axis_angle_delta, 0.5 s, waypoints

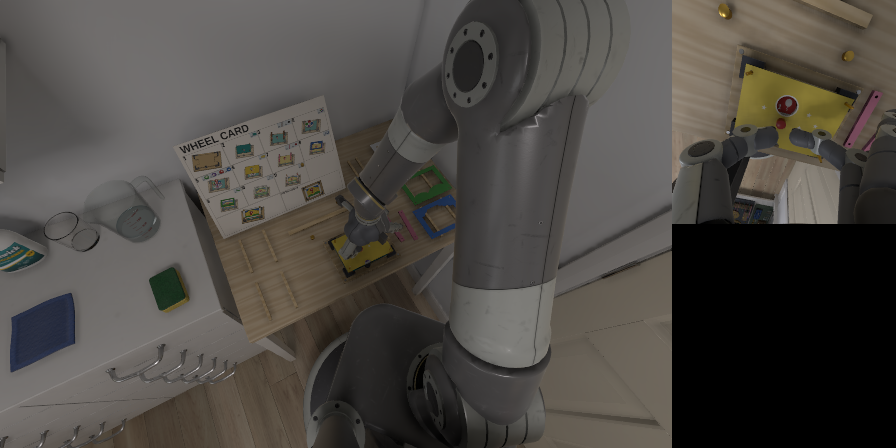R 360 232 56, 0 0 -100, 88 -47 0, 12, tips 0 -19 158, 30 121 160, 0 17 160, -30 119 162. Base. Head 20 62. Camera 0 179 860, 44 16 -88, 35 -94 0

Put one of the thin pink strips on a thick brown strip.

position: 6.6 -5.4 1.0; rotation: -0.11 -0.15 -0.98 6.6; gripper: 1.5; thumb: 0.0 -0.1 0.0; index: 0.0 0.5 -0.5; middle: 0.0 0.1 0.0; ring: 0.0 0.5 -0.5
base: 0.0 0.0 0.0
